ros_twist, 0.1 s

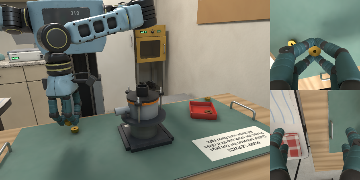R 471 -235 242, 0 0 -100, 0 100 0, 112, tips 19 -66 131, 19 66 131, -19 66 131, -19 -66 131. L 506 27 90, 1 0 -100, 98 -21 1, 0, tips 19 5 131, 19 -6 131, -19 -6 131, -19 4 131. Base. Camera 966 146 322, -93 15 -33, 17 98 -4

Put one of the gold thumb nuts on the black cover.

right_twist: {linear: {x: 0.000, y: 0.000, z: 0.000}, angular: {x: 0.00, y: 0.00, z: 0.00}}
right_gripper: {position: 0.112}
right_thumb: {thumb_x: 0.000, thumb_y: 0.000, thumb_z: 0.000}
right_index: {index_x: 0.000, index_y: 0.000, index_z: 0.000}
right_middle: {middle_x: 0.000, middle_y: 0.000, middle_z: 0.000}
right_ring: {ring_x: 0.000, ring_y: 0.000, ring_z: 0.000}
left_twist: {linear: {x: 0.036, y: 0.154, z: 0.138}, angular: {x: 0.00, y: 0.07, z: 1.87}}
left_gripper: {position: 0.000}
left_thumb: {thumb_x: 0.000, thumb_y: 0.000, thumb_z: 0.000}
left_index: {index_x: 0.000, index_y: 0.000, index_z: 0.000}
left_middle: {middle_x: 0.000, middle_y: 0.000, middle_z: 0.000}
left_ring: {ring_x: 0.000, ring_y: 0.000, ring_z: 0.000}
cmd_vel: {linear: {x: 0.000, y: 0.000}, angular: {z: 0.00}}
